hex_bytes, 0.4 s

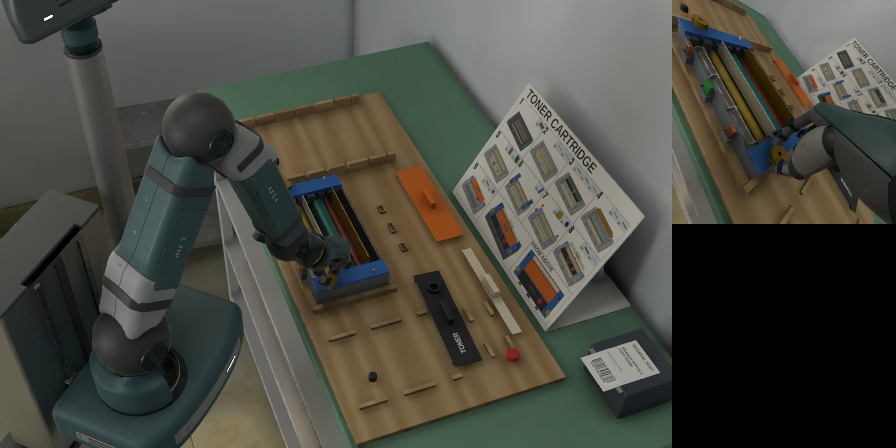R -14 1305 1157, 0 100 2, 71 -1 70, 5, tips 5 32 124, 25 61 125, 6 45 71. Base. Camera 1386, 0 71 71, 100 0 0

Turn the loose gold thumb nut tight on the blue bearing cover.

800800800800800800FFF8248207E27DC7FD7F4800800800800800800
